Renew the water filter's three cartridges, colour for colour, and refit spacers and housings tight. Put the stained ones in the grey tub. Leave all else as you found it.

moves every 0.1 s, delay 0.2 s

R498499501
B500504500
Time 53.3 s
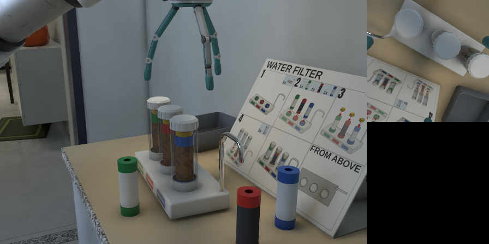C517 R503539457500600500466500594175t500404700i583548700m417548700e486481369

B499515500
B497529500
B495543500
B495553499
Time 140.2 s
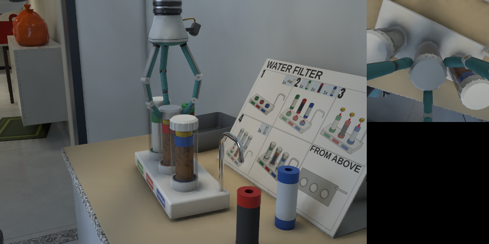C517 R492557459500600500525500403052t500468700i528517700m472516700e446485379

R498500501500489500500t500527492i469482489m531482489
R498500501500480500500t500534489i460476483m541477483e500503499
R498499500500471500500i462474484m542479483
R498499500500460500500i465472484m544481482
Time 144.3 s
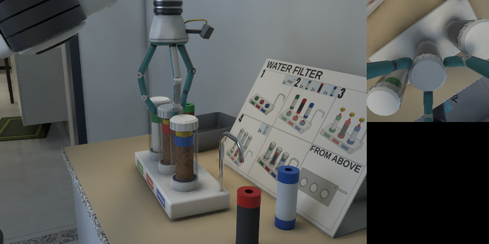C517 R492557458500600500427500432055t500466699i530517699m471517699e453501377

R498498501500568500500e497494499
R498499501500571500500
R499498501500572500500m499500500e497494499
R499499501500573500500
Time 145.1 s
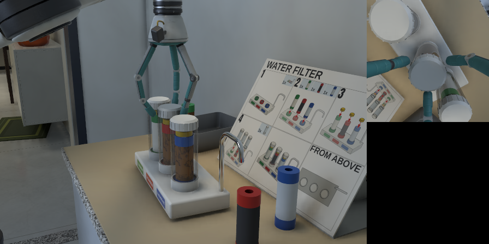C517 R492557458500600500443500582063t500462699i533519699m467519699e451496377

R498498501500572500500
R498498501500573500500e497495499
R499499501500573500500
R499499501500573499500e496492500
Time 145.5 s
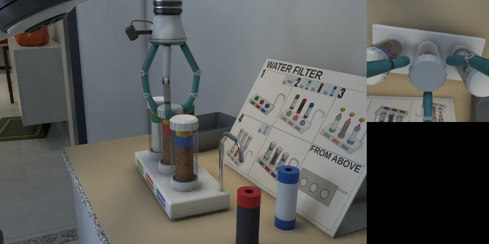C517 R491557459500600500516500599063t500462699i533519699m467519699e450494378

R498499501500572500500
R498498501500572500500
R498498500500572500500e496494499
R499499500500572499500
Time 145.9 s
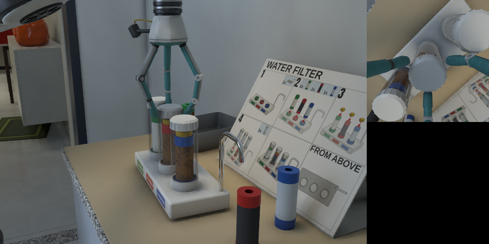C517 R491557459500600500592500540063t500462699i533519699m467519699e449491378

R499499501500572499500e495492499
R499499501500571500500
R499499501500564500500
R499498501500552500500e496493500
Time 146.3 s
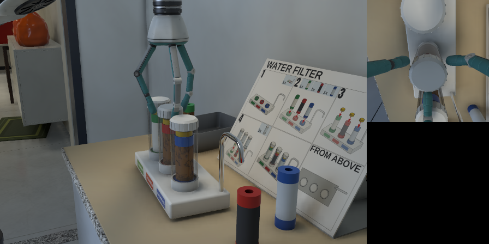C517 R492557458500600500589500455063t500462699i533519699m467519699e448488378

R498499501500533500500
hold
hold
hold
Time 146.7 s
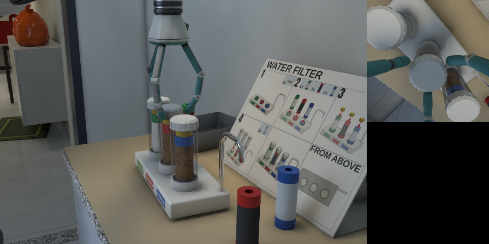C517 R491557459500600500558500419063t500462699i533519699m467519699e447485379

R499498500
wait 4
R499498500
hold
hold
hold
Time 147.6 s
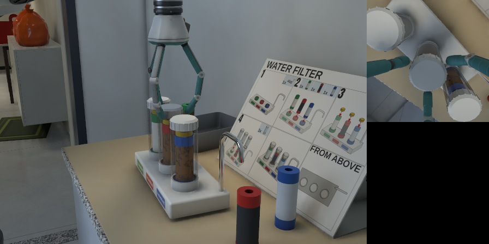C517 R492557458500600500558500419063t500462699i533519699m467519699e447485379

R499499501500498499500t500502500i498499500m502499500
R498499501500495499500t500508500i493496500m507496500
R498499501500489500500t500502500i497498500m503498500
R498499501500482500500t500507499i490494498m510494498
R499499501500470500500t500513497i483490495m517491495
